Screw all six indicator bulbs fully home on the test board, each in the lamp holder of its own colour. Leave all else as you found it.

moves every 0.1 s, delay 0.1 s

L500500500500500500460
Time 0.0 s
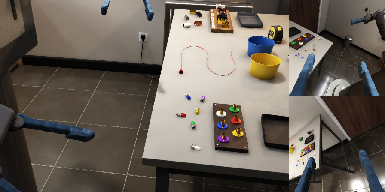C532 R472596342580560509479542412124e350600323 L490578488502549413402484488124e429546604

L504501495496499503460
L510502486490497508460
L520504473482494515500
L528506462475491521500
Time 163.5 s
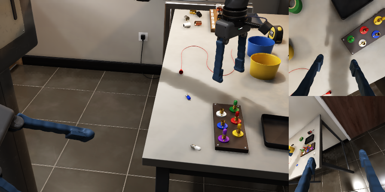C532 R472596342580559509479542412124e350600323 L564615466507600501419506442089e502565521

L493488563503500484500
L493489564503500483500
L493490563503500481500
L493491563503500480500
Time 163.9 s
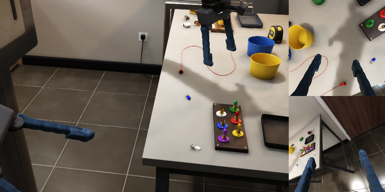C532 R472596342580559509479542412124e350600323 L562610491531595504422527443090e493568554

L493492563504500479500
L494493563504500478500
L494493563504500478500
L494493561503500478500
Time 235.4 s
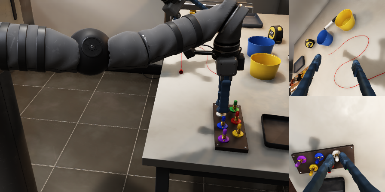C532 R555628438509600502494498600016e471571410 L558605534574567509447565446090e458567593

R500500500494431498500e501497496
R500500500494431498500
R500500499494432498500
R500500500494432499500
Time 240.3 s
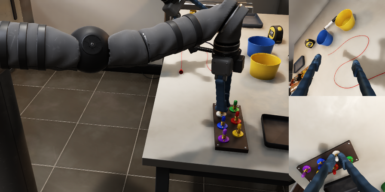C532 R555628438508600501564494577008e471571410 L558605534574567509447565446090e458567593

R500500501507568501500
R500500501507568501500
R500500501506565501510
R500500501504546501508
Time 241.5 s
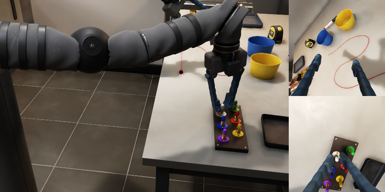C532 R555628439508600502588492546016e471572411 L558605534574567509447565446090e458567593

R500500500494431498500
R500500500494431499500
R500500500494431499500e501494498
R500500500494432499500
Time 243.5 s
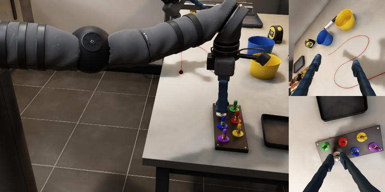C532 R555628439509600502494502400016e472570409 L558605534574567509447565446090e458567593

R501500499495435499500
R500500500497455499500
R500500500498477500500
hold
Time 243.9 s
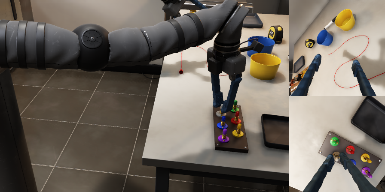C532 R555628439508600502551497414016e472570408 L558605534574567509447565446090e458567593

R500500500500499500484
hold
hold
hold
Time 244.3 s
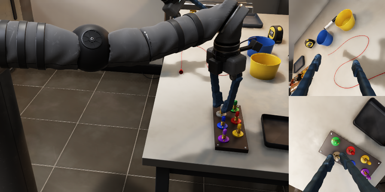C532 R555628438508600502552497415016e472570409 L558605534574567509447565446090e458567593

hold
R500500500
hold
hold
R500500500502523500500
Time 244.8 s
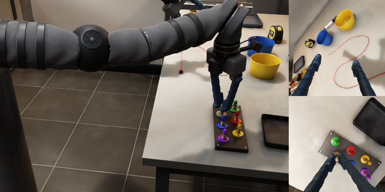C532 R555628438508600502552498415008e472570408 L558605534574567509447565446090e458567593

R500500500504546501500
R500500500505563501500
R500500500505567502500
R500500500506568502500
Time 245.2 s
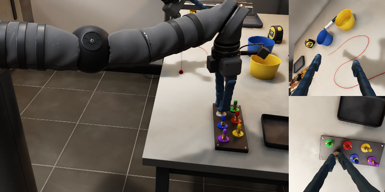C532 R555628438509600502502502400008e472570408 L558605534574567509447565446090e458567593

R500500501506569501500
R500500501506569501500
R500500501506568501500e500500498
R500500501507568501500
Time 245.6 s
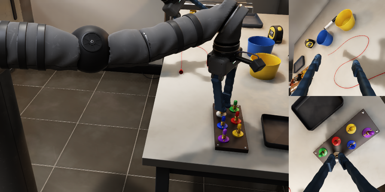C532 R555628438509600501427507432008e471571409 L558605534574567509447565446090e458567593

R500500501507568501500
R500500501506569501500
R500500500506569502500
R500500500506568502500
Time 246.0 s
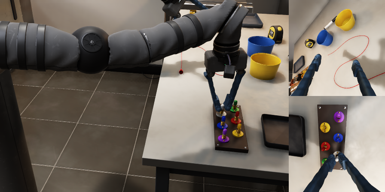C532 R555629438509600502401509508008e471571409 L558605534574567509447565446090e458567593

R500500500506568501500
R500500501506568501500
R500500501506569501500
R500500501507568501500
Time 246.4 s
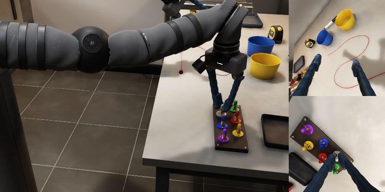C532 R555629438509600501439504579008e471571410 L558605534574567509447565446090e458567593

R500500500506568501500e500499498
R500500500506568501500
R500500500507569502500
R500500500507569502500
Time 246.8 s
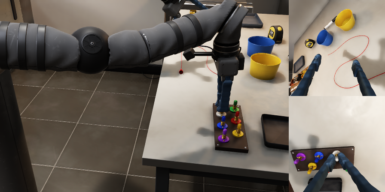C532 R555629438509600502526496596008e471572409 L558605534574567509447565446090e458567593

R500500500507569502500
R500500500506569501500
R500500500506569501500
R500500500506569501500
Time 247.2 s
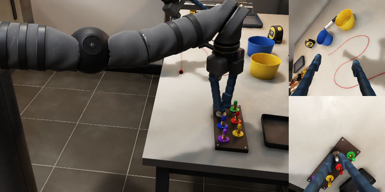C532 R555629439509600502589491545008e471572410 L558605534574567509447565446090e458567593

R501500500505565502511
R500501500504546501500
hold
hold
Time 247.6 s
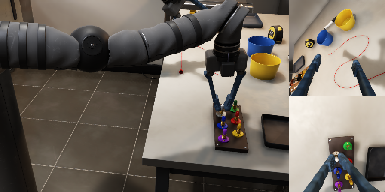C532 R555629439508600502599492488008e471572411 L558605534574567509447565446090e458567593

R500501499500501500500
hold
hold
hold
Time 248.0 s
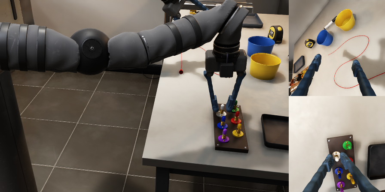C532 R555629438509600502599492485019e471573411 L558605534574567509447565446090e458567593

hold
R500490499500500500505
R498480497500500500540e502496492
R494468490500499499540
R488465484500497498540
R485468478499491493540e493542474
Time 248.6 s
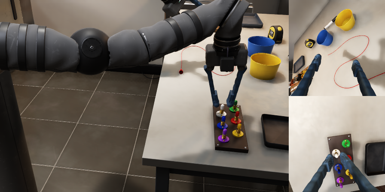C532 R554621437510600502599491486023e471575405 L558605534574567509447565446090e458567593

R485474474498486487540e487553473
R485479472498482483531
R485481468496477478500
R483483467492471473500
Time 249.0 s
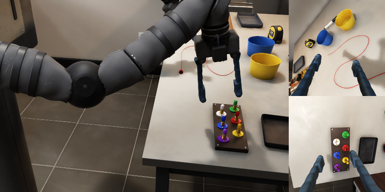C532 R549612428525597503597474503090e466593394 L558605534574567509447565446090e458567593

R482486467488469469500
R482488469485469468500
R484491473485474471500
R486493477486479476500
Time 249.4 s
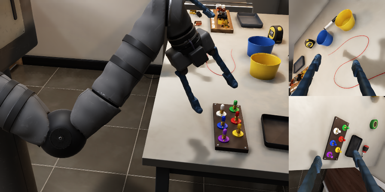C532 R543607418554584505578448536090e456607380 L558605534574567509447565446090e458567593

R491496485491487485500
R495498493495493493500
R499499498
hold
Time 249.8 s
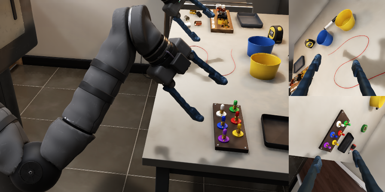C532 R539605412570571506556440557090e446614367 L558605534574567509447565446090e458567593

hold
hold
hold
hold
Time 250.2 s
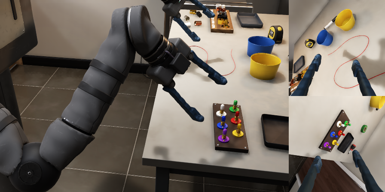C532 R539605412570571506556440557090e446614367 L558605534574567509447565446090e458567593

hold
hold
hold
hold
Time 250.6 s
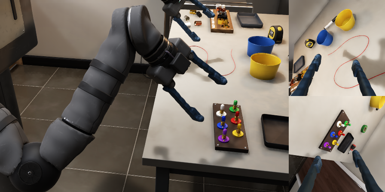C532 R539605412570571506556440557090e446614367 L558605534574567509447565446090e458567593

done
